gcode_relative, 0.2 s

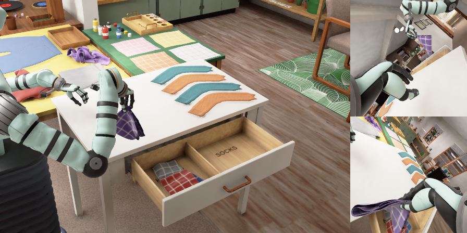R 490 -190 1072, 2 1 -100, 88 47 2, 0, tips 13 29 106, 20 40 105, 4 43 106. L 421 135 953, 38 -43 -82, -53 63 -57, 22, tips 13 -22 104, 18 -56 105, 4 -56 105. Base. Camera -37 -1324 1853, 46 70 -55, 84 -54 2

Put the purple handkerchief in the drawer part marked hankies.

T1 G91 G1 X18.7 Y-18.4 Z-2.6 A0.1 B-0.2 C0.2 S0.4
